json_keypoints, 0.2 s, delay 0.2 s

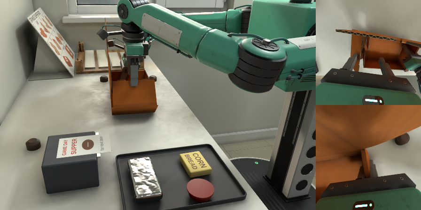R 701 -153 23, 41 -3 -91, -5 -100 1, 9. L 678 68 134, 1 -13 -99, -5 -99 13, 68. Base. Camera 798 869 421, -22 -87 -43, -97 24 2
{"right": {"points": [652.4, -149.2, 132.5, 702.2, -138.1, 22.9, 700.8, -167.2, 23.2]}, "left": {"points": [676.7, 83.2, 253.0, 676.3, 24.1, 139.6, 680.6, 111.8, 128.4]}, "base": [0.0, 0.0, 0.000]}

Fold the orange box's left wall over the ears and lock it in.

{"right": {"points": [651.5, -146.7, 120.5, 701.7, -137.1, 11.0, 700.4, -164.5, 11.5]}, "left": {"points": [685.4, 183.5, 264.3, 681.3, 110.5, 159.4, 685.3, 196.0, 137.0]}}
